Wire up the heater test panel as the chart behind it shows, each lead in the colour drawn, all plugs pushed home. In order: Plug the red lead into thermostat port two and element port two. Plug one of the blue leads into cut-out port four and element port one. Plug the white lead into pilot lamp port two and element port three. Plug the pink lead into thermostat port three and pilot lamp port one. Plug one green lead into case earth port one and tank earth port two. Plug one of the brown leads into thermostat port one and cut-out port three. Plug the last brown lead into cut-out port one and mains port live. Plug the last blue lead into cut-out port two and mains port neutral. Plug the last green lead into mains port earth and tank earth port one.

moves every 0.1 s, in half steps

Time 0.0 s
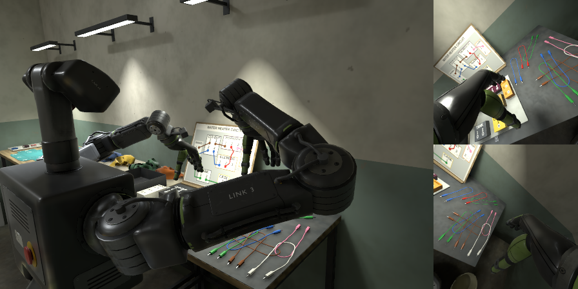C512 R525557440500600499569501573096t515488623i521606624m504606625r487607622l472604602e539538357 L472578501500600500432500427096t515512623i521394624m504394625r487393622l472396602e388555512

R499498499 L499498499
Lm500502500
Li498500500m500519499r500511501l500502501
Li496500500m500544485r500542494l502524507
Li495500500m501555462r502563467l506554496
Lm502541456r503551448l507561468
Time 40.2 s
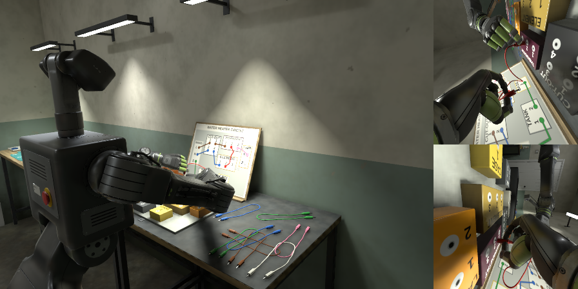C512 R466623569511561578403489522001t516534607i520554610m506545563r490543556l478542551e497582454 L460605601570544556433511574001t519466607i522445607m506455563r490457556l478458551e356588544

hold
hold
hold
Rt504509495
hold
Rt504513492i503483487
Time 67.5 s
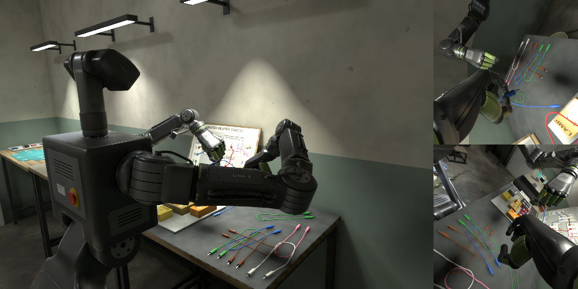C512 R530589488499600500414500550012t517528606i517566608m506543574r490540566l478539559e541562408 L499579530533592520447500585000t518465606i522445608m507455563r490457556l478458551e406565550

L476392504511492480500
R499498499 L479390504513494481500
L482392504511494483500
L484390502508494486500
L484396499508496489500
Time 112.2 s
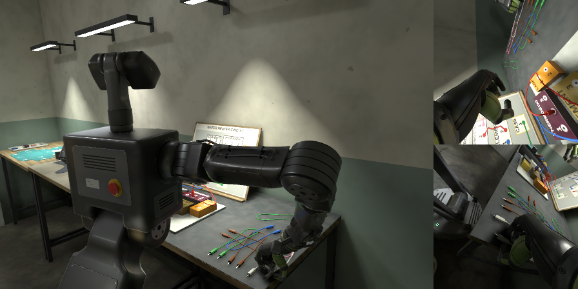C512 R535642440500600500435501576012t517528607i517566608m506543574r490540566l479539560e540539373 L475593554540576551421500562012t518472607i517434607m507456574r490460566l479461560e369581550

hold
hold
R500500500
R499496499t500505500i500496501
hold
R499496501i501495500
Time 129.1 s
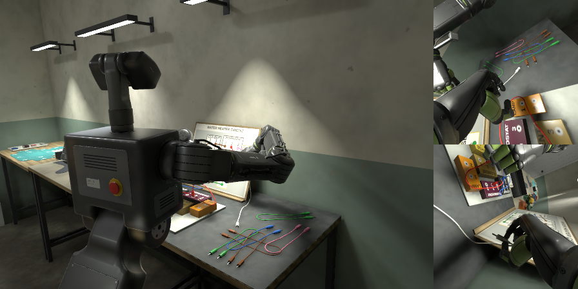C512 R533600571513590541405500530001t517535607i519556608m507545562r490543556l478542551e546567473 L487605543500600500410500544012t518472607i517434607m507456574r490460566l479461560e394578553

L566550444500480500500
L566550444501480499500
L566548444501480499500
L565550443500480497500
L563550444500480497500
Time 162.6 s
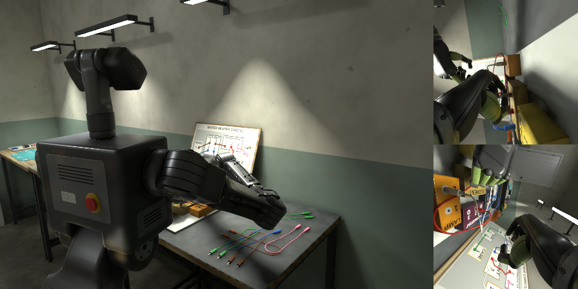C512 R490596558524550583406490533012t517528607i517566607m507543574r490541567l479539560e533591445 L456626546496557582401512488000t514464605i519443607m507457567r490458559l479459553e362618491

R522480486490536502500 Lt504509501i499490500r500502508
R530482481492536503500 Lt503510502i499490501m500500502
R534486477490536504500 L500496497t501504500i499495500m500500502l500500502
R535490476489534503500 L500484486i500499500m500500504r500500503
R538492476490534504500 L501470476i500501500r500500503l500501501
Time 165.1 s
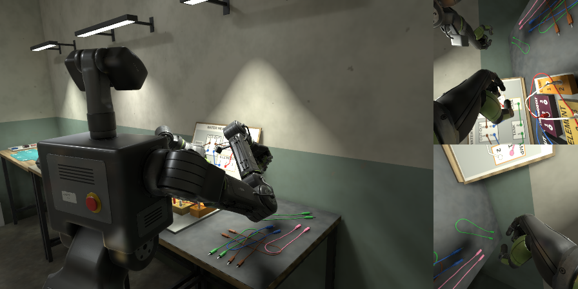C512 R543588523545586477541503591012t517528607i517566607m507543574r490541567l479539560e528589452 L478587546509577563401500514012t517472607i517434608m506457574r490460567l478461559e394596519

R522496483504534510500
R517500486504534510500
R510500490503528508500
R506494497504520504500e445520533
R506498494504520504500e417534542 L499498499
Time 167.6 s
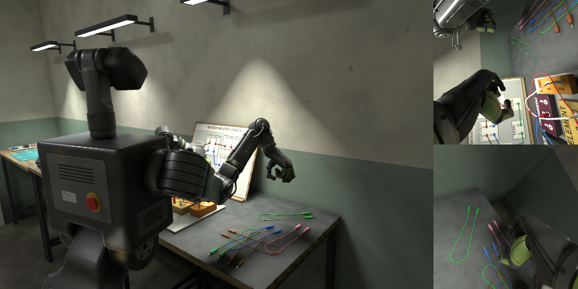C512 R555595513484599502589515458012t517528607i517566607m507543574r490541567l479539560e497584473 L478587546509577563401500514012t517472607i517434608m506457574r490460567l478461559e394596519

R504502493508530497500e496494504
R503500494506522497500e497494503
R501500496504512499500
hold
R500498497500502500500
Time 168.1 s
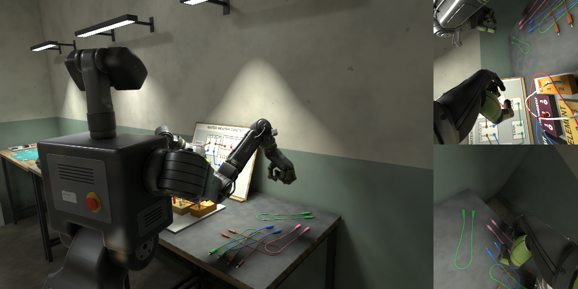C512 R555596513487599509583516446012t517528607i517566607m507543574r490541567l479539560e496583474 L478587546509577563401500514012t517472607i517434608m506457574r490460567l478461559e394596519

hold
hold
B502501497
B509504485
B519509467
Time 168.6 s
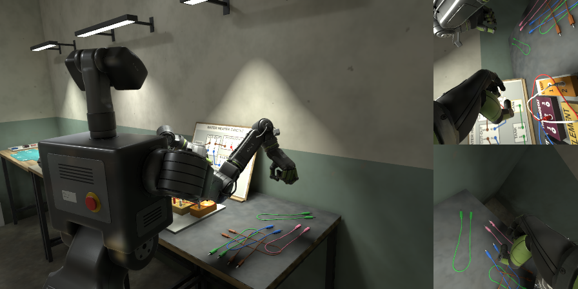C512 R557596511487599509582516444012t517528607i517566607m507543574r490541567l479539560e497583474 L480587546510577564401500516012t517472607i517434608m506457574r490460567l478461559e396596521

B529513451
B534515443
B535515441
B532514447
B524510460
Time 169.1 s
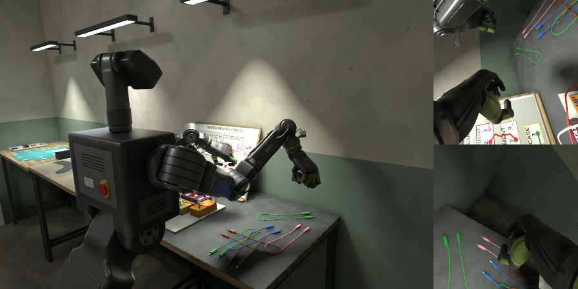C512 R577596502489599511567516428012t517528607i517566607m507543574r490541567l479539560e509583478 L510588554524577559407500537012t517472607i517434608m506457574r490460567l478461559e419596544

B513505478
hold
hold
hold
hold
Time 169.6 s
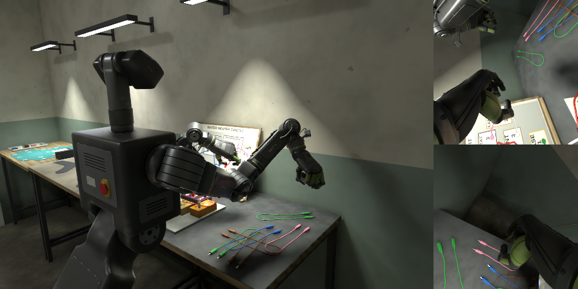C512 R578595499489599512566516426012t517528607i517566607m507543574r490541567l479539560e511583478 L512587552525577559408500539012t517472607i517434608m506457574r490460567l478461559e424596547

hold
hold
hold
hold
hold
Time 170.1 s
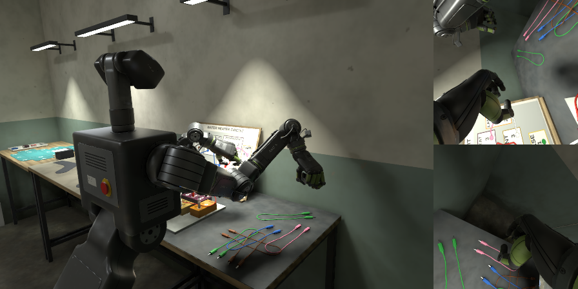C512 R579596500489599512566516426012t517528607i517566607m507543574r490541567l479539560e512583478 L512587552525577559408500539012t517472607i517434608m506457574r490460567l478461559e424596547

hold
R499520499e503514491 L499508499
R500546500e501530482 L499518499
R501572499e503546469 L499522499
R501592499e505556458 L499518499
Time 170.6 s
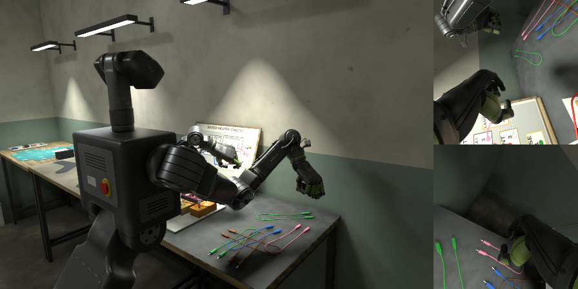C512 R579608500489599511566516426012t517528607i517566607m507543574r490541567l479539560e512589474 L512591553525577559408500539012t517472607i517434608m506457574r490460567l478461559e422598546

R499600499e508558449 L499510499
R499594499501498499500e509548450
R499572499e508534460
R499546499e508520474
R499522499500500500500e507508487
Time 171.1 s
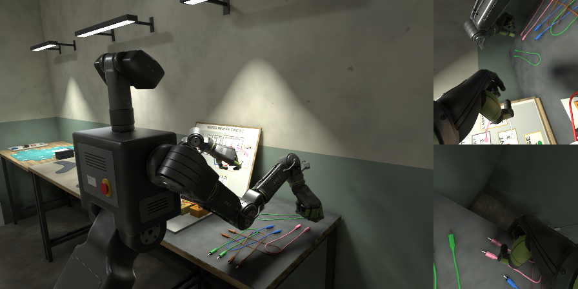C512 R579629500489599512566516427012t517528607i517566607m507543574r490541567l479539560e514601463 L512592553525577559408500539012t517472607i517434608m506457574r490460567l478461559e422599546

hold
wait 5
R499496501
hold
R499496499
hold
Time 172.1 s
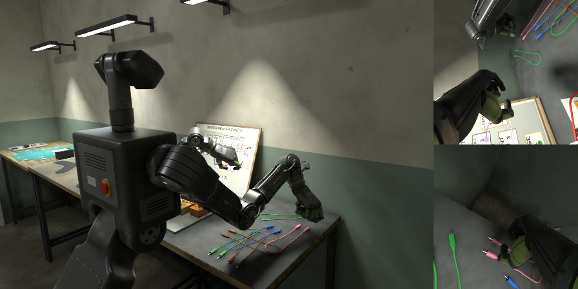C512 R579629500489599512566516427012t517528607i517566607m507543574r490541567l479539560e514601462 L512592553525577559408500539012t517472607i517434608m506457574r490460567l478461559e422599546

R497500497
R496516499e503506491
R493532499e505512483
R493544499500502500500e507514479
R493546499e505512480 L499498499
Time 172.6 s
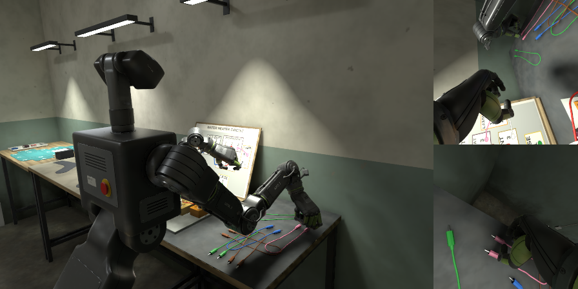C512 R578637500489599512565516426012t517528607i517566607m507543574r490541567l479539560e515603459 L512592553525577559408500539012t517472607i517434608m506457574r490460567l478461559e422599546

R496536499e501508487
R499524499
R499510499
hold
Ri500500501
R499500499
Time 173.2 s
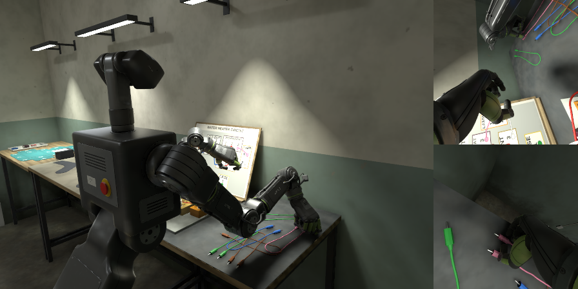C512 R577641500490599512565516426012t517528607i517566607m507543574r490541567l479539560e515605457 L512592553525577559408500539012t517472607i517434608m506457574r490460567l478461559e422599546

hold
R499504499i500501501
R499508499
hold
Rt500500499
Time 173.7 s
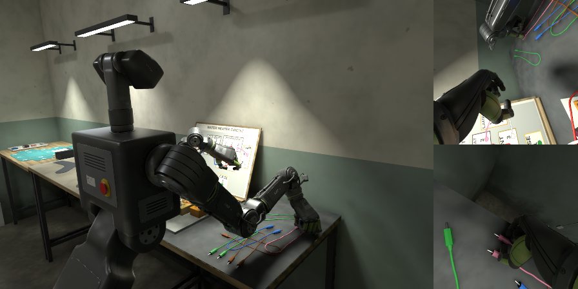C512 R577641500490599512565516426011t517528607i518565607m507543574r490541567l479539560e515605457 L512592553525577559408500539012t517472607i517434608m506457574r490460567l478461559e422599546

hold
Ri499502502
hold
R499504499499500501500
R501500496497500500500t501499501
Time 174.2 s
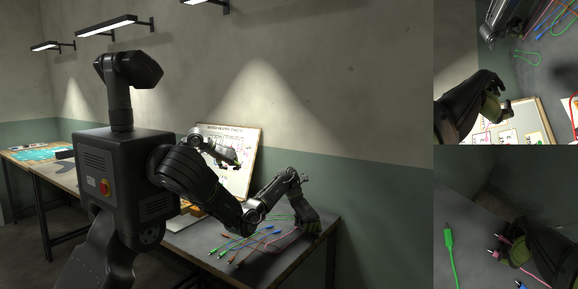C512 R578641500490599511565515426011t517528606i518565607m507543574r490541567l479539560e515604457 L512592553525577559408500539012t517472607i517434608m506457574r490460567l478461559e422599546

R504496493494500497500i499503502
R504496490493500493500i499503502
R504498490491500492500
R503500491491500492500t500501500
R501500493491500494500t499501500
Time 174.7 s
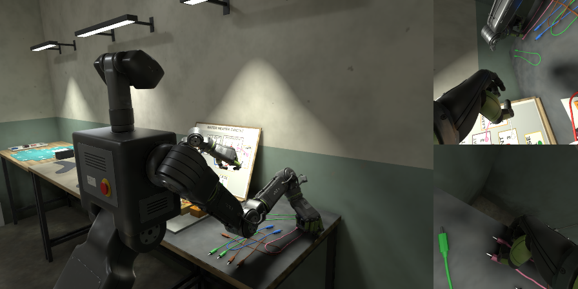C512 R579641498497600505566506425013t518527606i517568609m507543574r490541567l479539560e515605457 L512592552525577559408500539012t517472607i517434608m506457574r490460567l478461559e422599546

Ri500499499
hold
Rt500504500i501495499
Rt500505500i501494499
Ri501494499
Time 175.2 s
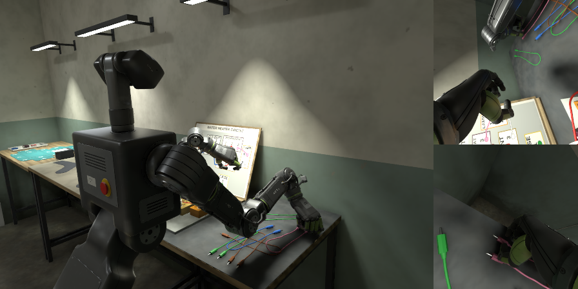C512 R580641498497600503566505425009t518530606i518564608m507543574r490541567l479539560e515604457 L512592553525577559408500539012t517472607i517434608m506457574r490460567l478461559e422599546

Ri501495500
R499504499i500495500
Rt499502500i500495500
Rt500503500i501495500
Rt500498500i501495500
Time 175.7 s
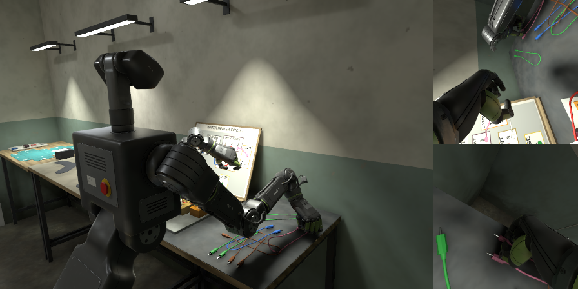C512 R580641498497600503566504425001t517534606i519556608m507543574r490541567l479539560e515604457 L512592553525577559408500539012t517472607i517434608m506457574r490460567l478461559e422599546

Rt500500499i500499499
Rt500503499i500498498m500500499r500500498l500501499
Rt501505499i500498498m500500497r500500497l500500497
R499500499499500499500i501496498
R499502496497500497500t501504498i501495498m500500497r500500497l500500497
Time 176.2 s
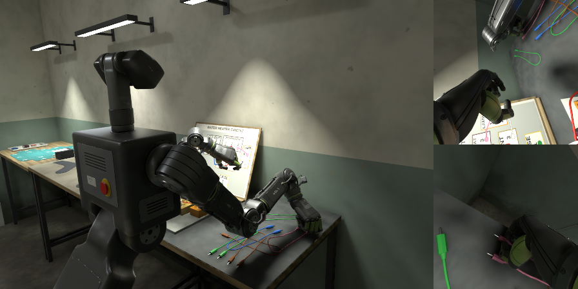C512 R580641498498600503566503425001t518534606i519556608m507543571r490540564l479539557e515604457 L512592553525577559408500539012t517472607i517434608m506457574r490460567l478461559e422599546

R500504494496500496500t501505497i501494497m500500497r500500497
R503506494496500496500t500506497m500500497l501501498
Rm500500497r500500497l501501498
hold
Rt500505498m500500497r500500497l500500498
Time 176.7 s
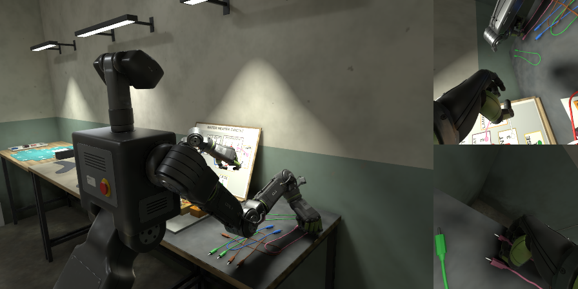C512 R580642497500600500566500425000t518535605i519556608m507544567r491540560l479540554e515605457 L512592553525577559408500539012t517472607i517434608m506457574r490460567l478461559e421599546

hold
Ri501493497m500500497r499501498l500501498
Rt501509497i502491495m500501498e514498489
Rt501509496i502490494l500501499e529496476
Rt501510496r500501499e537492471
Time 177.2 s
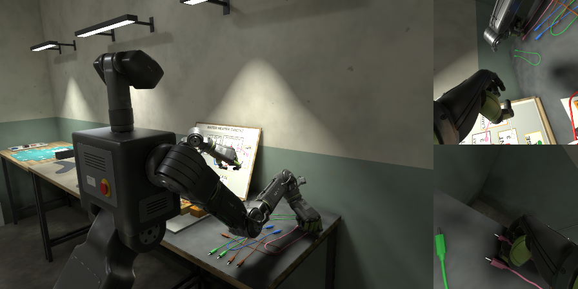C512 R580642497500600500566500425000t518535605i519555608m507544564r490541557l479541552e518604454 L512592553525577559408500539012t517472607i517434608m506457574r490460567l478461559e422599546

Rt501510495i502489493e538488473
Rt501511495r500501499e538484476
Re537482477
R499502499e537478480
Re537476480
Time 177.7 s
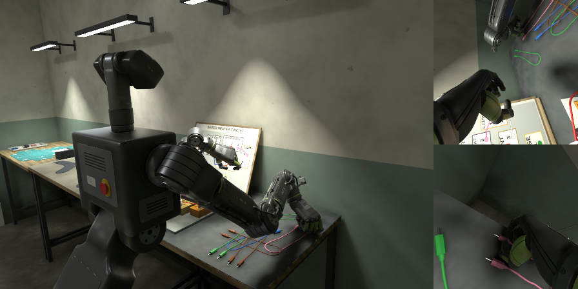C512 R580642497501600500566500425000t518535605i521555607m507545564r490542557l478541552e528600447 L512592553525577559408500539012t517472607i517434608m506457574r490460567l478461559e422599546

Re534474483
Re531472486
Re530470487
R497504497e530468490
Re528466491
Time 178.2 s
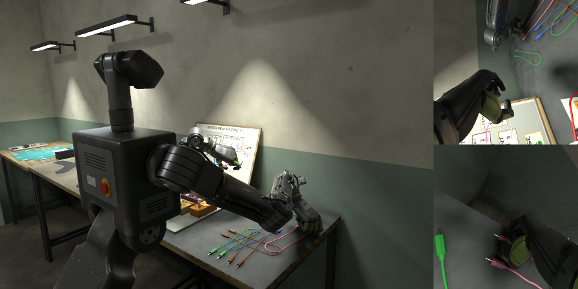C512 R580642497501600501566500425000t518535605i521555607m507545564r490542557l478541552e537592443 L512592553525577559408500539012t517472607i517434608m506457574r490460567l478461559e422599546

R497504497499498501500e525466494
Re524466498
Re523464500
Re521462501
R496504499e518460504
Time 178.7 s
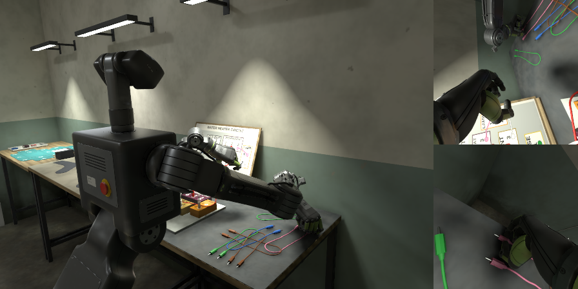C512 R581642497501600500566499425000t518535605i521555607m507545564r490542557l478541552e544582442 L512592553525577559408500539012t517472607i517434608m506457574r490460567l478461559e422599546

Re516460507
R496504499500500503500e511464508
Re510462510
R494506497e510458513
Re507460515
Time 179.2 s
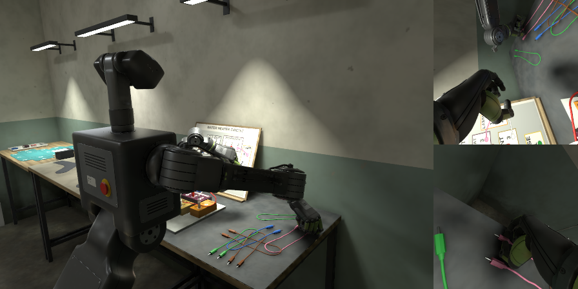C512 R581642497501600500566500425000t518535605i521555607m507545564r490542557l478541552e548571444 L512592553525577559408500539012t517472607i517434608m506457574r490460567l478461559e422599546

R494494497t502510496i500488493m500501499r500501499l500501499e506464511
R494476497
R491452494500496500500
R484434490500490500500
R477434486500480500500
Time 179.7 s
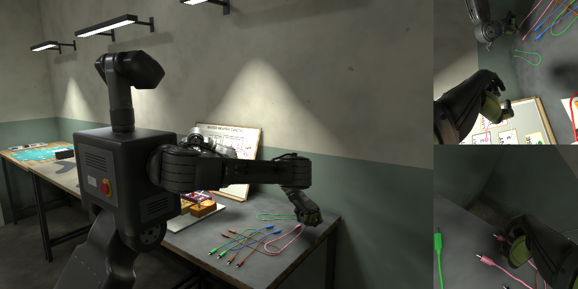C512 R579633496500600500569500428000t518535606i522555608m507545563r490543556l478542551e551562441 L513592553525577559408500539012t517472607i517434608m506457574r490460567l478461559e422599546

R470446482500470500500
R466460481501464501500
R467466482503462500500
R469472480501462499500e511474452
R470474482503464497500
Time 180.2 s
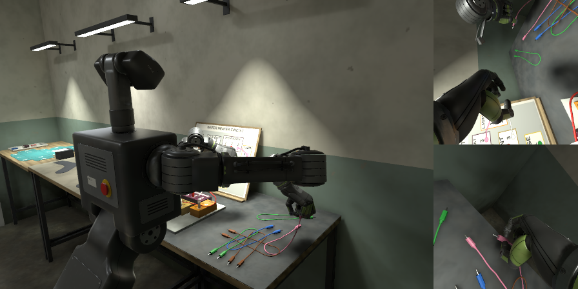C512 R570622490501600502590500457000t518535606i522555608m507545563r490543556l478542551e555555427 L512592552525577559408500539012t517472607i517434608m506457574r490460567l478461559e422599546

R470474482504464499500t503511494i499488492
R470474482503464500500
R470476482503464500500
R470476485506464500500i502489493
R470476485506462500500
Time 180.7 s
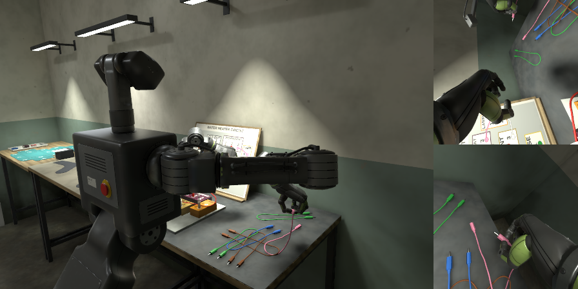C512 R563616486501600506599500487001t520534606i519555607m507545563r490543556l478542551e556551412 L512592552525577559408500539012t517472607i517434608m506457574r490460567l478461559e422599546

R470474482503462500500
R470474482503464500500
R469474483504464501500
R469474483504464501500
R469474483504462501500
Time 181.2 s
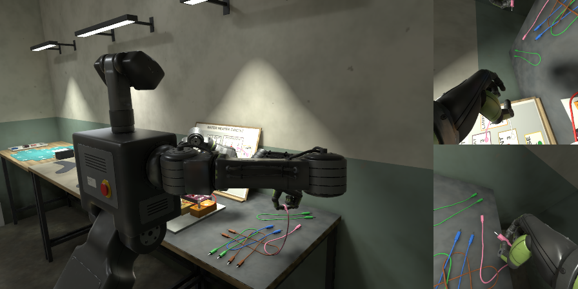C512 R555609481497600509596500526001t521534606i519555607m507545563r490543556l478542551e554549397 L512592552525577559408500539012t517472607i517434608m506457574r490460567l478461559e422599546

R469472483504462501500t499511494
R469470483501464501500
R469468483501464501500
R472464486501462501500
R476460487500462500500
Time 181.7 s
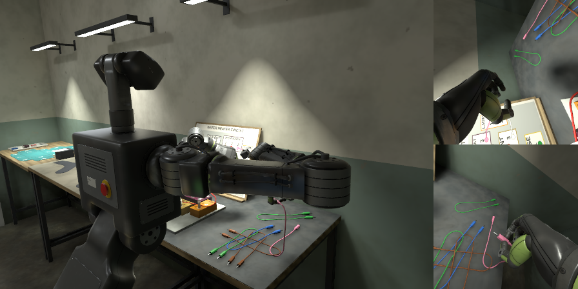C512 R547600476493599509581500559001t520535606i519555608m507545563r490543556l478542551e549548382 L512592552525577559408500539012t517472607i517434608m506457574r490460567l478461559e422599546

R480456489499464499500
R484448493499464499500
R489442497497462497500
R494436500496462496500e493480490
R496428501494464494500
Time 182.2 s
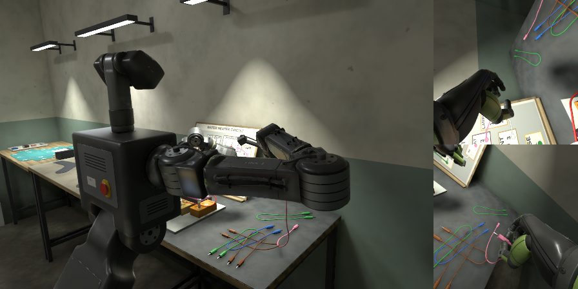C512 R545585475494600504556500583001t520535606i519555608m507545563r490543556l478542551e546545376 L513592552525577559408500539012t517472607i517434608m506457574r490460567l478461559e422599546

R497420500493466490500
R497414500493466487500
R496406501491468483500
R496400501491470477500
R497392503491474475500
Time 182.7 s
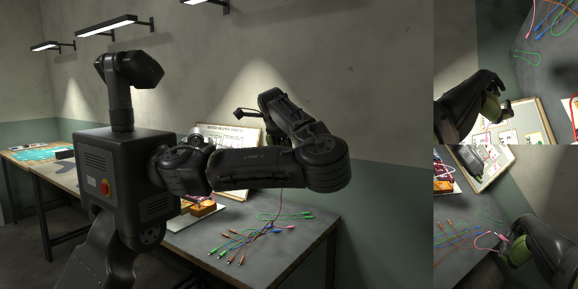C512 R545559475510599497528500596001t520535606i519555608m507545563r490543556l478542551e548538381 L512592552525577559408500539012t517472607i517434608m506457574r490460567l478461559e421599546

R499390501491478472500
R497392500493480470500e502448533
R494392500493480470500e495440528
R496390501495480470500e492442528
R496390501497478472500e492450528
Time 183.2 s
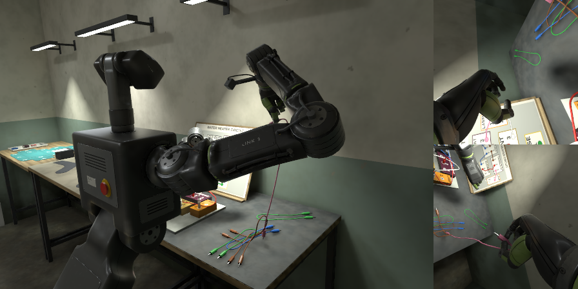C512 R546529475538592496509500600001t519535606i519555608m507545563r490543556l478542551e548524389 L512592552525577559408500539012t517472607i517434608m506457574r490460567l478461559e422599546

R497392500498476473500e492456526
R497398500500472475500e490460521
R497404500501470476500e490466518
R496412499503470480500e490472518
R497418500501470484500e492476517
